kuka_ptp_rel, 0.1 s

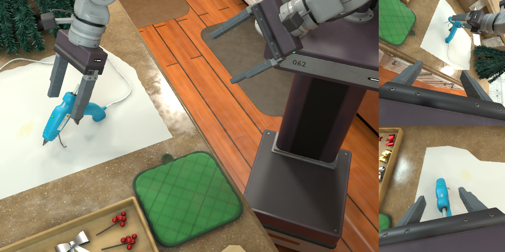R joints 42 45 60 13 44 -24, 540 -570 103, 48 -23 -85, -43 -90 0, 80. L joints -43 20 96 54 31 -24, 375 -260 189, 17 -74 -65, -54 -63 56, 92. Torso joints 629. Camera 1012 -108 724, -61 -23 -76, -34 94 -1

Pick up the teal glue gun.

R: PTP_REL {A1 -0.15, A2 2.26, A3 -2.50, A4 -0.24, A5 0.39, A6 0.47}
R: GRIP(57.0)
L: PTP_REL {A1 0.00, A2 -0.07, A3 0.10, A4 0.07, A5 -0.03, A6 -0.08}
